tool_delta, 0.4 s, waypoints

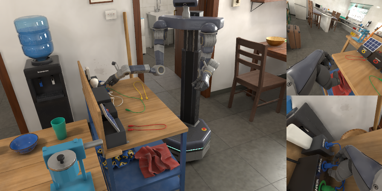R -366 761 1688, -79 51 -35, -19 34 92, 17, tips 16 24 124, 15 69 125, 6 43 74, -10 41 65, -21 39 59. L 295 664 1343, -81 57 -13, -16 0 99, 12, tips 17 -28 107, 18 -67 107, 6 -43 74, -10 -40 66, -22 -40 59. Base. Camera 815, -3 46 89, 100 6 0

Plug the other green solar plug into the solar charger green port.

R499501499500500500498t499502500i500499501m500500500r500500502l500500499 L500500500500500500501t500500500i500500500m500500500l500500499 B500500500
